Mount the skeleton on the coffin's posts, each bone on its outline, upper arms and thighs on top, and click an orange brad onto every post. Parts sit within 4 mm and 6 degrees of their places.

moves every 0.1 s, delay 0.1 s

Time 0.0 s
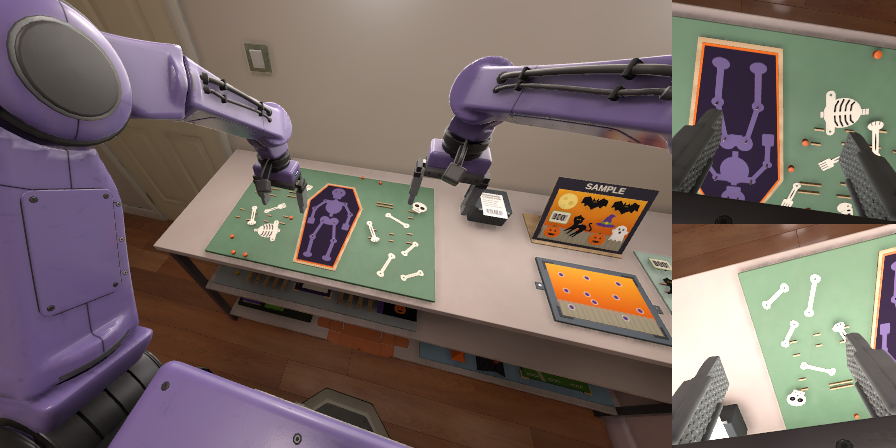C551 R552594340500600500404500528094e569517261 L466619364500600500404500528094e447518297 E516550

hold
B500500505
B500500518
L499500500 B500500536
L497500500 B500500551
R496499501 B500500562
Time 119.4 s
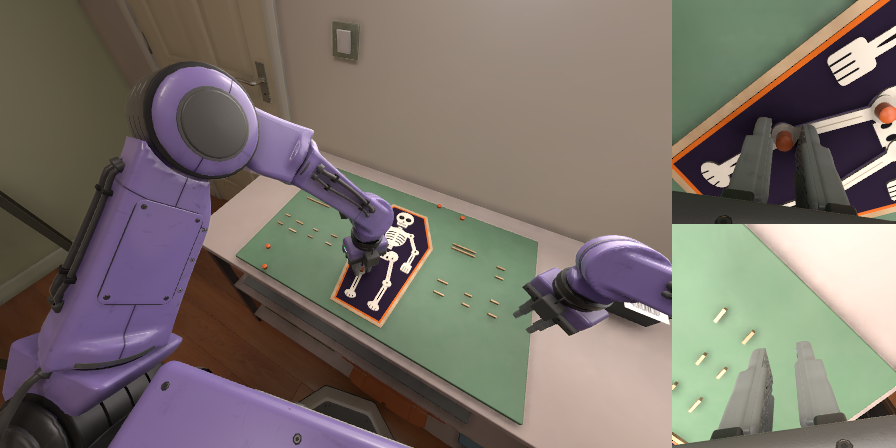C551 R598632293500600500538500408022e629552219 L517648333500600500594500533022e467531305 E516550

L507487502
L513493504
L512501504
L507507502
L502510500
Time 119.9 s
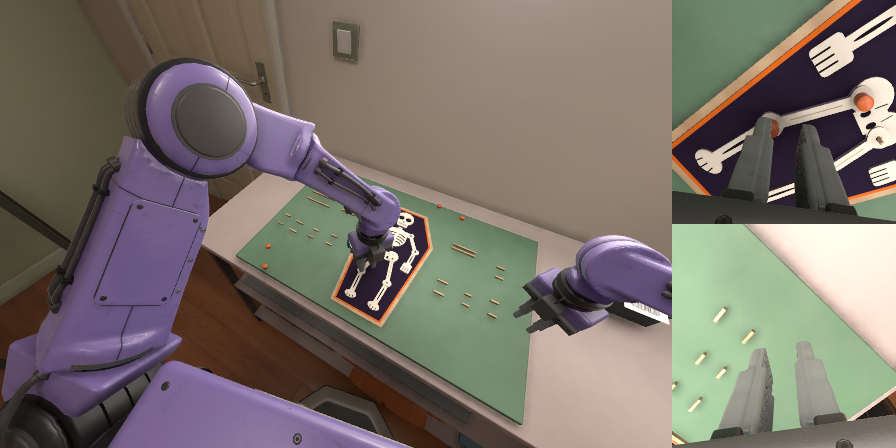C551 R598632293500600500538500408022e629552220 L520645334500600500594500533022e468531305 E516550

L500511500
L499514500
L499518500
L499518500
hold
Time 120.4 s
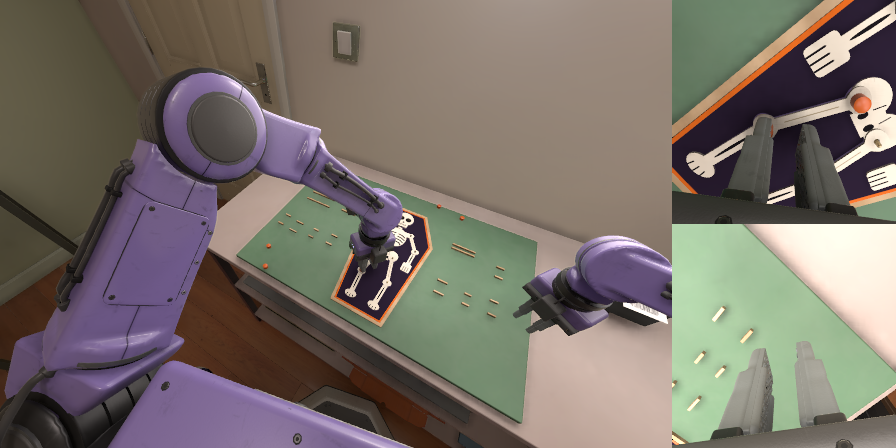C550 R598632294500600500538500408022e629552221 L521646335500600501594500533022e469533306 E516550

hold
hold
L499504500
L496492500
L485485500
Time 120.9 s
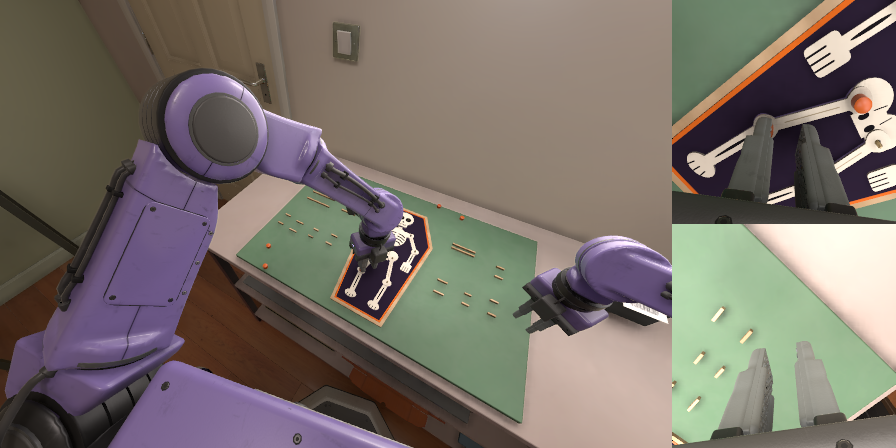C550 R598632293500600500538500408022e629552220 L521646334499600500594501533021e469532306 E516550

L469480501
L449483501
L434491501e457479494
L426497502
L423500502
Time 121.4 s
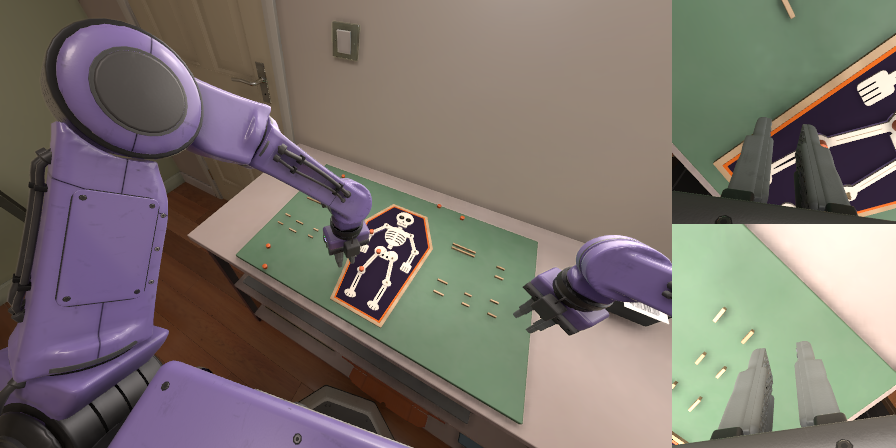C551 R598632293500600500538500408022e629552220 L503640335500600500594500533022e457525304 E516550

L422500502
L422500501
L422502502
L424504502
L433510502
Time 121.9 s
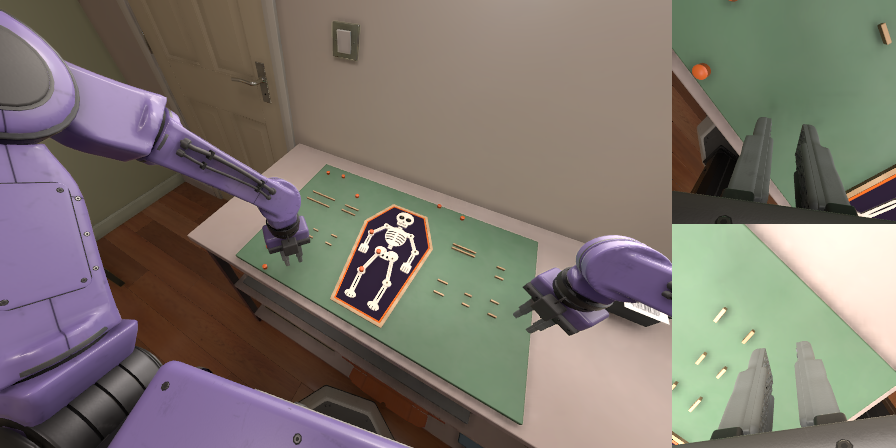C551 R598632293500600500538500408022e629552220 L469640336501600500594499533022e434520299 E516550

L446515501
L466513501
hold
L495502500
hold
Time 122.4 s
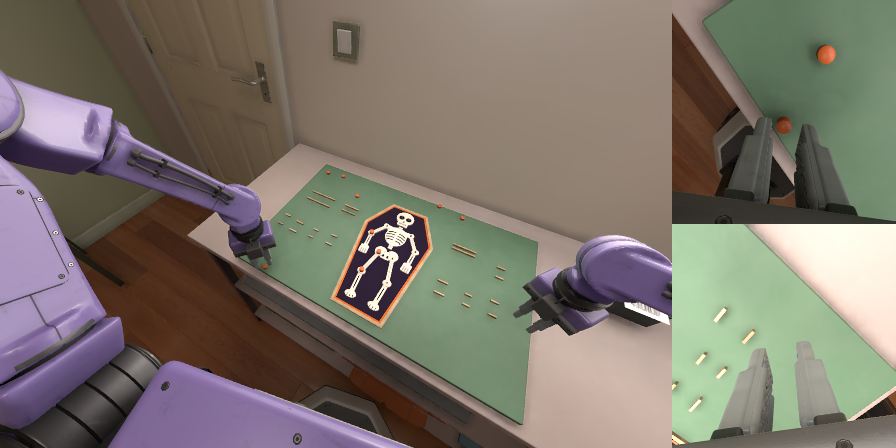C551 R598632293500600500538500408022e629552219 L452645336501600500594499533022e421522297 E516550

L500500500500500501500
hold
L500502500
L500508500
L500515500
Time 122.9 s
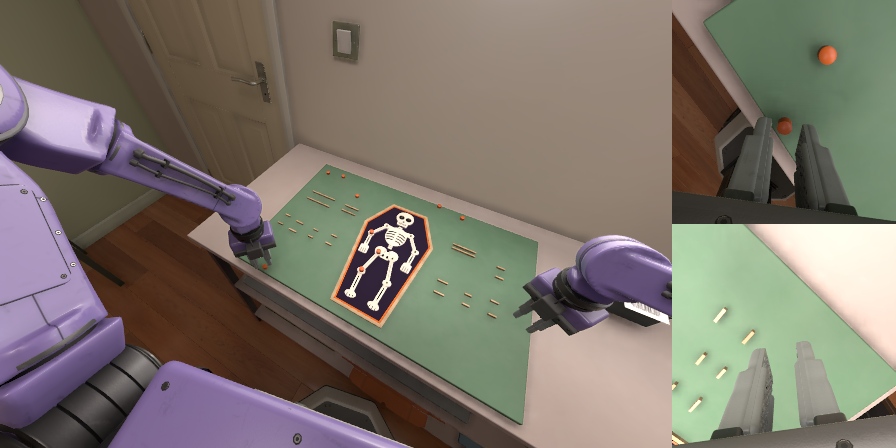C551 R598632293500600500538500408022e629552219 L452645336500600500594500533022e422522297 E516550

L500518500
L500516501
hold
L500504500
hold
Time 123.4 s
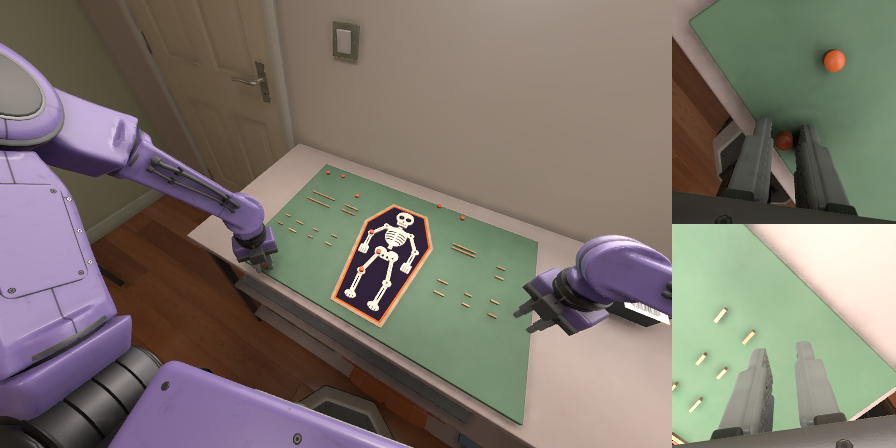C551 R598632293500600500538500408022e629552219 L452651336500600500594500533022e424524302 E516550

hold
hold
L500502499500500500478
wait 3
L499494499
L499480500
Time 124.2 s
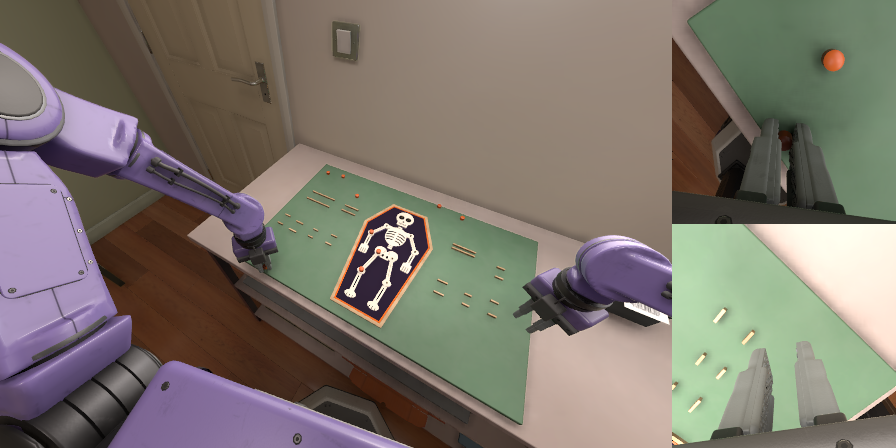C551 R598632293500600500538500408022e629552220 L452651336500600500594500533012e424524302 E516550

L508471501500502500500
L523471501500506500500
L543480502500511501500
L561489504500514501500
L573496506499516500500
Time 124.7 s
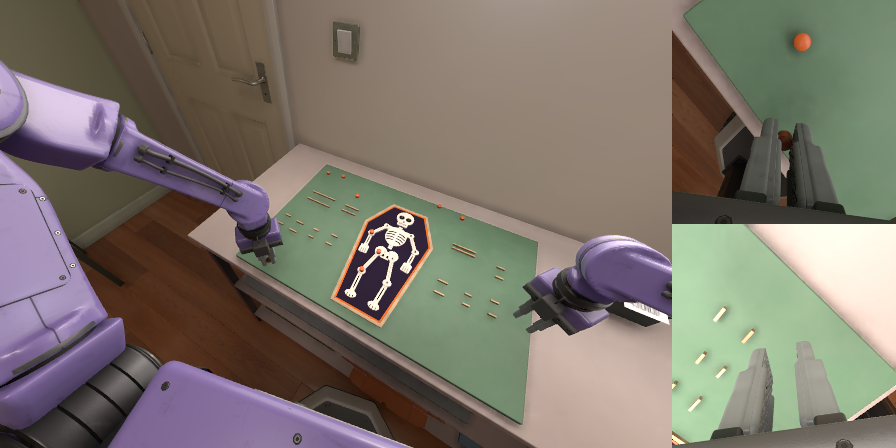C551 R598632293500600500538500408022e629552220 L458641336499600501596500528012e425520298 E516550

L578499505499517499500
L579500505500518499500
L580500504500518499500
L581500504500518499500
L581500505500518499500
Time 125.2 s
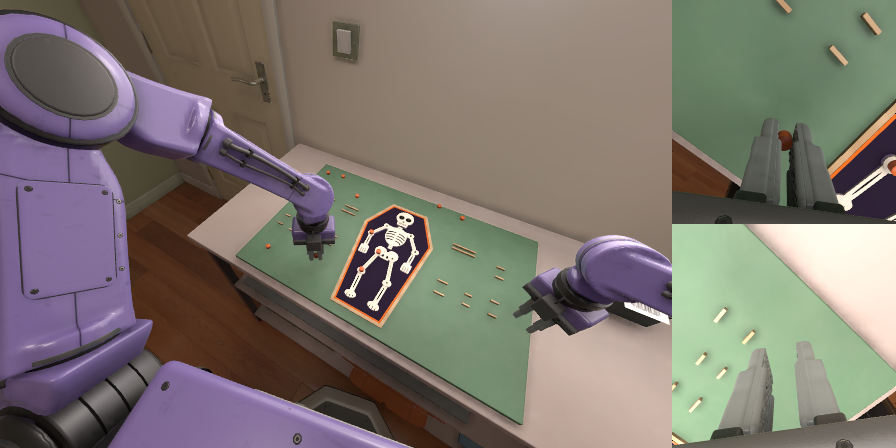C551 R598632293500600500538500408022e629551220 L490640339498600500600502502012e443525306 E516550

L581501505500518499500
L580501505500518499500
L574504504500517498500
L564508504501515498500
L549511503501511499500
